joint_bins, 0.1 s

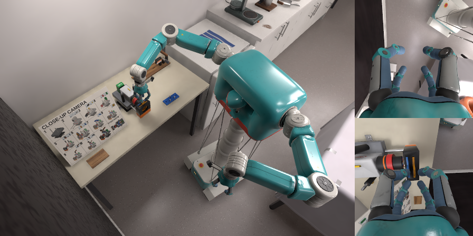R joints 86 71 -93 86 104 -73 -28, 507 -384 1011, 0 3 -100, 53 85 2, 26, tips 0 -20 123, 20 0 123, 0 20 123, -18 0 123. L joints 86 73 -68 105 -77 95 -55, 442 301 1131, 0 0 -100, -29 -96 0, 53, tips 0 33 123, 33 0 123, 0 -33 123, -33 0 123. Torso joints 511. Base. Camera 800 433 2064, -32 -46 -83, -86 51 4

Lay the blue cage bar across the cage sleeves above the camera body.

128 138 129 142 126 129 133 103 128 121 128 135 128 128 128 135 128 121 128 128 128 128 128 128 128 128 128 107 128 128 128 128 128 128 128 128 128 128 128 128 128 128 128 128
